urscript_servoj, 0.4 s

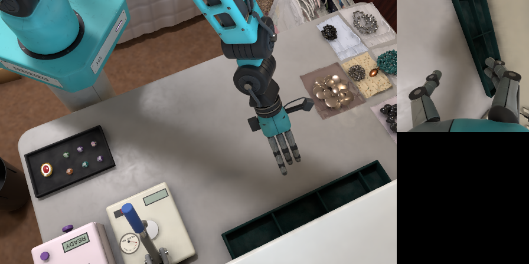R joints -4 58 98 18 -9 62, 650 -48 123, 55 -27 -79, 34 -79 51, 77, tips 0 -46 122, 19 45 123, 0 45 123, -19 80 114. Camera 538 -350 865, -12 33 -93, 94 35 0
servoj([-0.0710, 1.0127, 1.7075, 0.3143, -0.1625, 1.0768])
rq_move(70)
set_thumb([0.000, -0.046, 0.122])
set_index([0.019, 0.045, 0.123])
set_middle([0.000, 0.045, 0.123])
set_ring([-0.019, 0.080, 0.114])

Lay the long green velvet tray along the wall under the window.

servoj([-0.0739, 1.0103, 1.7117, 0.3167, -0.1596, 1.0796])
rq_move(65)
set_thumb([0.000, -0.048, 0.122])
set_index([0.019, 0.046, 0.123])
set_middle([0.000, 0.046, 0.123])
set_ring([-0.019, 0.086, 0.109])
